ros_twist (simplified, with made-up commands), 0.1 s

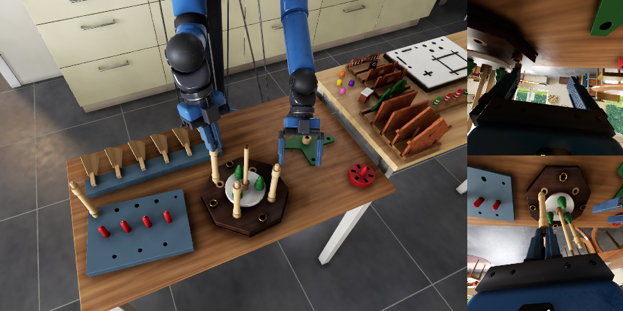R 388 -449 946, 33 -6 -94, 18 98 0, 9. L 529 -252 805, 48 -60 -64, 77 63 -1, 94. Base. Camera 742 -764 1512, -41 45 -79, 74 67 -1

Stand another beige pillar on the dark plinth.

right_twist: {linear: {x: 0.006, y: 0.022, z: -0.008}, angular: {x: 0.00, y: 0.00, z: 0.00}}
right_gripper: {position: 0.000}
left_twist: {linear: {x: 0.000, y: 0.000, z: 0.000}, angular: {x: 0.00, y: 0.00, z: 0.00}}
left_gripper: {position: 0.094}
cmd_vel: {linear: {x: 0.000, y: 0.000}, angular: {z: 0.00}}
